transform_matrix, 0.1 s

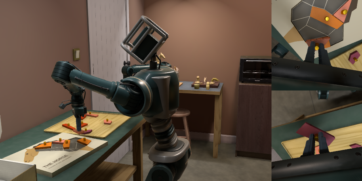R 303 -264 162, -1 -1 -100, -6 100 -1, 12. L 403 144 110, 0 0 -100, 70 -72 0, 11. Base. Camera -521 1414 616, 41 -89 -20, -91 -42 -2
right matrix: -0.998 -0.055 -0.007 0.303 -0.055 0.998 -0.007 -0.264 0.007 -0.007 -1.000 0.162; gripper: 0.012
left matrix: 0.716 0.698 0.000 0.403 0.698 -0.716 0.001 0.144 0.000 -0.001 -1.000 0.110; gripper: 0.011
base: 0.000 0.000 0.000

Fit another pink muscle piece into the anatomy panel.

right matrix: -0.998 -0.055 -0.005 0.302 -0.055 0.998 -0.006 -0.264 0.005 -0.006 -1.000 0.162; gripper: 0.000
left matrix: 0.716 0.698 0.000 0.403 0.698 -0.716 0.003 0.143 0.002 -0.002 -1.000 0.111; gripper: 0.000
base: -0.005 0.020 0.060
